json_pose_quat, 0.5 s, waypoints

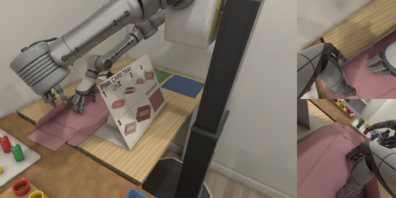R 481 191 17, 0 3 -100, -8 100 3, 104, tips 9 -8 133, 25 112 135, 6 113 135, -11 113 131. L 512 324 88, -50 -7 -87, -86 -11 50, 54, tips 11 -1 134, 16 -95 136, 7 -47 80, -11 -44 71. Base. Camera -196 785 630, 40 -74 -54, -86 -51 7
{"right": {"position": [0.481, 0.191, 0.017], "rotation": [0.001, -0.042, 0.999, 0.013], "gripper": 0.104, "thumb": [0.009, -0.008, 0.133], "index": [0.025, 0.112, 0.135], "middle": [0.006, 0.113, 0.135], "ring": [-0.011, 0.113, 0.131]}, "left": {"position": [0.512, 0.324, 0.088], "rotation": [0.197, 0.727, -0.636, -0.170], "gripper": 0.054, "thumb": [0.011, -0.001, 0.134], "index": [0.016, -0.095, 0.136], "middle": [0.007, -0.047, 0.080], "ring": [-0.011, -0.044, 0.071]}, "base": [0.000, 0.000, 0.000]}

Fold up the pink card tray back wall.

{"right": {"position": [0.483, 0.187, 0.011], "rotation": [0.001, -0.037, 0.999, 0.000], "gripper": 0.090, "thumb": [0.010, -0.006, 0.133], "middle": [0.004, 0.103, 0.137]}, "left": {"position": [0.536, 0.327, 0.084], "gripper": 0.056, "index": [0.016, -0.099, 0.136]}}
